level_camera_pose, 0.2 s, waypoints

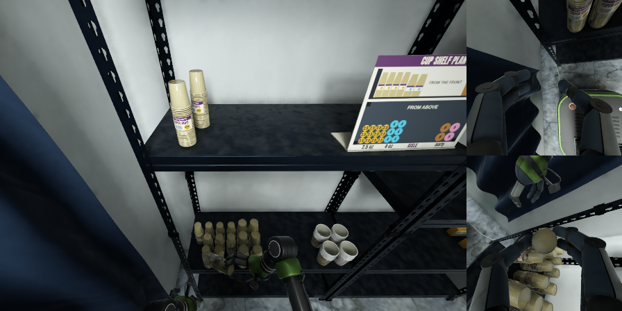R -13 761 265, -90 43 9, -35 -83 43, 32, tips 0 -25 145, 12 22 146, -12 25 146. L -196 891 213, -23 85 47, 94 32 -12, 44, tips 0 31 145, 12 -30 147, -12 -30 147. Base. Head 0 38. Camera 1597, 0 62 79, 100 0 0
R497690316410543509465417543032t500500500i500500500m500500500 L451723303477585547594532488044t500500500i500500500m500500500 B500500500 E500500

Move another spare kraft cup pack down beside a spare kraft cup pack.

R498698314413549497453418533017t500510498i500493498m500491498 L451723303477585547594532488045
